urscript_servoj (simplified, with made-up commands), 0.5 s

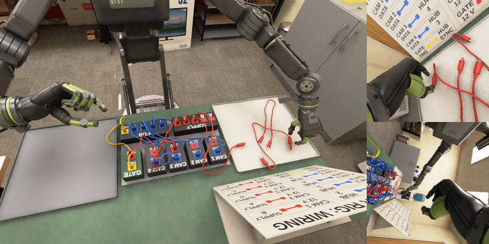R joints 59 33 -44 60 136 -87 -149, 567 -112 284, 44 84 -31, -83 51 22, 13, tips 15 27 124, 15 67 125, 6 43 74, -10 41 66, -22 39 59. L joints 61 43 -59 22 89 -39 -33, 612 562 37, -1 8 -100, -100 -4 0, 17, tips 15 -25 124, 15 -69 125, 7 -43 68, -10 -41 61, -21 -39 55. Torso joints 430. Base. Camera 848 23 625, -54 16 -82, 21 98 5
right: servoj([1.0382, 0.5728, -0.7597, 1.0425, 2.3778, -1.5126, -2.6005])
right: rq_move(220)
right: set_thumb([0.015, 0.027, 0.124])
right: set_index([0.015, 0.067, 0.125])
right: set_middle([0.006, 0.043, 0.074])
right: set_ring([-0.010, 0.041, 0.066])
right: set_little([-0.022, 0.039, 0.059])
left: servoj([1.0652, 0.7501, -1.0317, 0.3777, 1.5467, -0.6888, -0.5775])
left: rq_move(211)
left: set_thumb([0.015, -0.025, 0.124])
left: set_index([0.015, -0.069, 0.125])
left: set_middle([0.007, -0.043, 0.068])
left: set_ring([-0.010, -0.041, 0.061])
left: set_little([-0.021, -0.039, 0.055])
set_torso([0.430])
set_base([0.000, 0.000, 0.0000])

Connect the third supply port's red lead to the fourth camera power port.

right: servoj([1.0402, 0.5725, -0.7596, 1.0409, 2.3781, -1.5134, -2.5992])
right: set_middle([0.006, 0.043, 0.075])
right: set_little([-0.021, 0.039, 0.059])
left: servoj([1.0754, 0.9966, -1.1677, 1.0169, 1.2386, -0.7748, 0.0763])
left: rq_move(218)
left: set_thumb([0.015, -0.026, 0.125])
left: set_index([0.015, -0.068, 0.125])
left: set_middle([0.007, -0.043, 0.073])
left: set_ring([-0.010, -0.041, 0.066])
left: set_little([-0.021, -0.039, 0.058])
set_torso([0.429])
set_base([0.000, 0.000, -0.0002])
